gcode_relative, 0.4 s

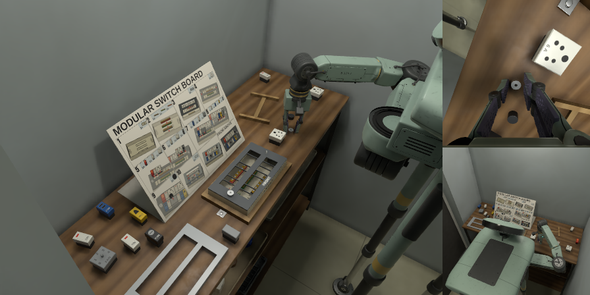R 532 -144 821, 0 0 -100, 86 50 0, 29. Base. Camera 235 741 1566, 41 -60 -69, -82 -57 1

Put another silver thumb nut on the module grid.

G91 G1 X0.0 Y0.0 Z-0.4 A0.0 B0.0 C0.0 S8.9
